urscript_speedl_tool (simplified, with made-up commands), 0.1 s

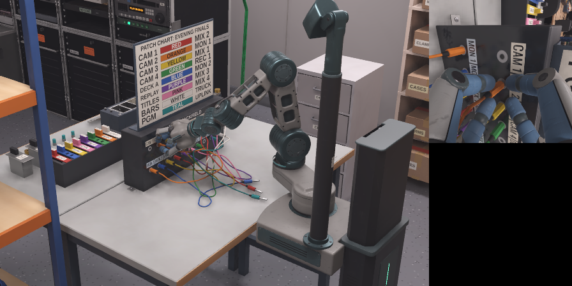R -175 989 2088, -66 54 52, 14 -60 79, 26, tips 0 -23 158, 23 0 157, 0 23 157, -23 0 158. Base. Camera 2016, 0 43 90, 100 0 0

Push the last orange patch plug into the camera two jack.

speedl(in_tool([0.000, 0.000, 0.000, 0.00, 0.00, 0.00]), a=5)
rq_move(215)
set_thumb([0.000, 0.028, 0.000])
set_index([-0.020, 0.000, 0.000])
set_middle([0.000, -0.026, 0.000])
set_ring([0.038, 0.000, 0.004])
set_base([0.000, 0.000, 0.00])
